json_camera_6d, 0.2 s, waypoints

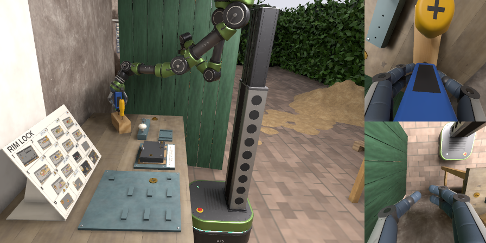R 8 -439 1953, -5 93 37, 7 37 -93, 16, tips 0 -17 146, 12 16 147, -12 16 146. L -402 -105 1521, -5 93 37, -88 13 -46, 35, tips 0 26 144, 12 -26 146, -12 -26 146. Base. Camera 616, 6 -93 -37
{"right": {"position": [0.008, -0.439, 1.953], "rotation": [0.996, 0.020, 0.088, 0.075, 0.371, -0.926], "gripper": 0.016, "thumb": [0.000, -0.017, 0.146], "index": [0.012, 0.016, 0.147], "middle": [-0.012, 0.016, 0.146]}, "left": {"position": [-0.402, -0.105, 1.521], "rotation": [0.479, 0.348, -0.806, -0.876, 0.134, -0.463], "gripper": 0.035, "thumb": [0.000, 0.026, 0.144], "index": [0.012, -0.026, 0.146], "middle": [-0.012, -0.026, 0.146]}, "base": [0.000, 0.000, 0.000]}

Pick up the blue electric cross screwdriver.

{"right": {"position": [0.008, -0.439, 1.952], "rotation": [0.995, 0.017, 0.100, 0.086, 0.373, -0.924], "gripper": 0.016, "thumb": [0.000, -0.017, 0.146], "index": [0.012, 0.016, 0.147], "middle": [-0.012, 0.015, 0.146]}, "left": {"position": [-0.400, -0.133, 1.510], "rotation": [0.479, 0.349, -0.805, -0.876, 0.133, -0.464], "gripper": 0.021, "thumb": [0.000, -0.005, 0.130], "index": [0.012, 0.000, 0.136], "middle": [-0.012, 0.000, 0.136]}, "base": [0.000, 0.000, 0.000]}
